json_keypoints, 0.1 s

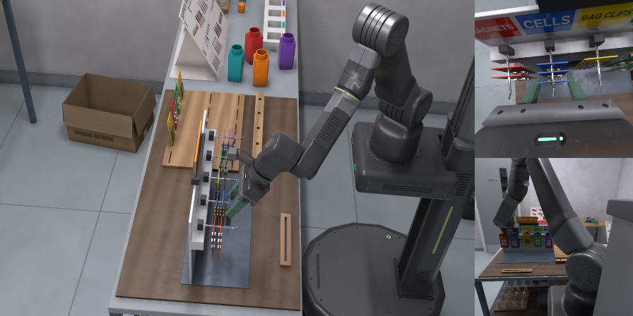R 538 382 193, 50 2 -87, 2 -100 -1, 54. Base. Camera 491 1485 1375, 3 -73 -68, -100 -7 4
{"arm": {"points": [477.8, 379.9, 297.1, 536.9, 419.5, 193.6, 538.4, 345.2, 192.7]}, "base": [0.0, 0.0, 0.000]}

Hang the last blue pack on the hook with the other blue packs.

{"arm": {"points": [480.0, 380.2, 295.3, 539.2, 417.6, 191.8, 540.6, 347.9, 191.0]}}
